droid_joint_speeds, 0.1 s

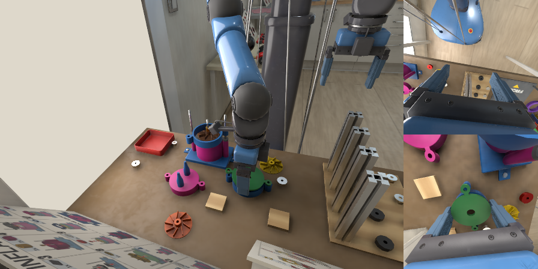R joints -26 14 60 1 -74 -64, 452 -33 34, -1 1 -100, -100 1 1, 83. L joints -19 -35 137 0 -102 19, 213 171 213, 0 0 -100, 0 100 0, 94. Torso joints 822. Base. Camera 830 22 462, -73 -33 -60, -36 93 -8

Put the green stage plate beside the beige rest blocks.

[0.01, 0.18, -0.49, 0.01, 0.28, -0.01, 0.14, 0.09, 0.07, -0.04, 0.01, -0.05, -0.09, 0.00, -0.002, 0.000, 0.000, 0.00]
